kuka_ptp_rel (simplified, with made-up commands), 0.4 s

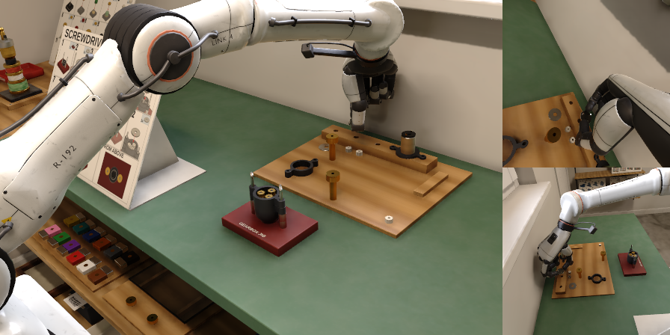R joints 8 51 51 16 63 -76, 859 3 57, 0 1 -100, 80 61 1, 12, tips 24 42 155, 25 88 157, 9 62 96, -14 58 86, -30 57 78. Torso joints 391. Base. Camera -20 -633 566, 58 65 -49, 71 -70 -8

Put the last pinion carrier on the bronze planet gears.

PTP_REL {A1 0.74, A2 -7.27, A3 9.70, A4 1.92, A5 -1.99, A6 -1.82}
GRIP(0.0)
